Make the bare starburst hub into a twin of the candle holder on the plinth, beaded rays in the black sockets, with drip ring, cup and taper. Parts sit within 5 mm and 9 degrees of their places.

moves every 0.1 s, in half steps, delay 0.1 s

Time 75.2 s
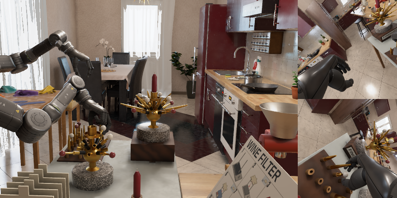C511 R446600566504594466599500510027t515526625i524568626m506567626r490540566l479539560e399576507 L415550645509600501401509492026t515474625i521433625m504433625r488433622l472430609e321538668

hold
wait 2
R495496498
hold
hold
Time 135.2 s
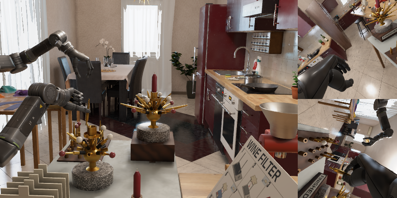C511 R438569545582546534463495593000t515537625i516557626m506545564r490542557l478541552e384592452 L415550645509600501401509492026t515474625i521433625m504433625r488433622l472430609e320538668

R536438492494532524500
R543440487493532525500
R548442480493530525500
R554448472492530527500
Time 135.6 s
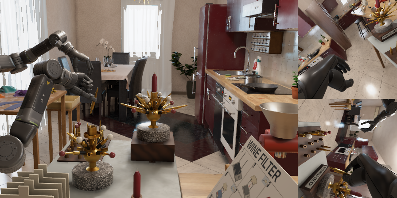C511 R446557543579560514486495599000t515537625i516557626m506545564r490542557l478541552e398584464 L415550645509600501401509492026t515474625i521433625m504433625r488433622l472430609e320538668

R558456465492528527500
R558470454491526529500
R560482446491524531500
R559498441491522531500
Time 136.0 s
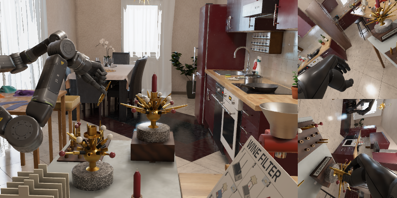C511 R457550536566575495507501600000t515537625i516557626m506545564r490542557l478541552e407570469 L415551645509600501401509492026t515474625i521433625m504433625r488433622l472430609e320538668

R559510437490520533500
R556522435490518533500
R552528433489516534500
R545536435489512534500
